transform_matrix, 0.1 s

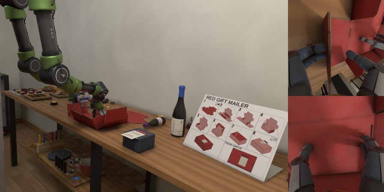R 497 -27 18, 25 -1 -97, 6 -100 3, 126, tips 0 -75 145, 12 74 146, -12 73 147. L 474 206 45, 12 -51 -85, 0 -86 52, 45, tips 0 32 130, 12 -30 131, -12 -30 132. Base. Camera -256 -1222 463, 67 72 -19, 74 -67 7
right matrix: 0.968 0.057 0.245 0.497 0.062 -0.998 -0.012 -0.027 0.244 0.027 -0.969 0.018; gripper: 0.126; thumb: 0.000 -0.075 0.145; index: 0.012 0.074 0.146; middle: -0.012 0.073 0.147
left matrix: 0.992 0.003 0.123 0.474 0.066 -0.857 -0.511 0.206 0.104 0.515 -0.851 0.045; gripper: 0.045; thumb: 0.000 0.032 0.130; index: 0.012 -0.030 0.131; middle: -0.012 -0.030 0.132
base: 0.000 0.000 0.000

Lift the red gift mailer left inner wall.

right matrix: 0.969 0.056 0.242 0.495 0.061 -0.998 -0.012 -0.028 0.241 0.026 -0.970 0.006; gripper: 0.116; thumb: 0.000 -0.064 0.149; middle: -0.012 0.049 0.153
left matrix: 0.992 0.004 0.123 0.476 0.069 -0.846 -0.528 0.180 0.102 0.533 -0.840 0.085; gripper: 0.048; thumb: 0.000 0.032 0.129; index: 0.012 -0.032 0.131; middle: -0.012 -0.033 0.132
